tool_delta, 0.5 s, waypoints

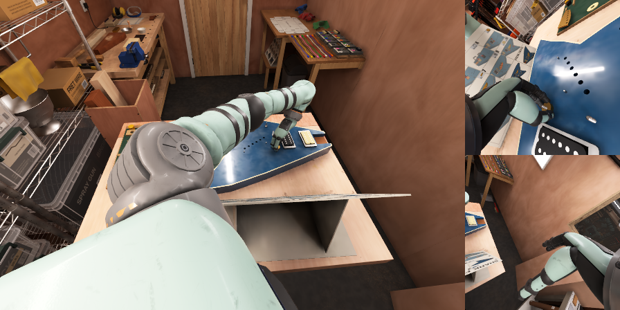R 284 31 124, 0 100 0, 87 0 50, 81, tips 13 -10 103, 18 89 104, 3 90 105. L 169 549 524, 0 100 -1, 58 1 82, 13, tips 13 -26 104, 20 -51 105, 4 -53 105. Base. Head 60 49. Camera 604, 0 75 66, 100 0 0

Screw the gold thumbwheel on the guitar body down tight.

R500500500 L498500496500501498487t499496499i500502499m500502499 B500500500 E499499
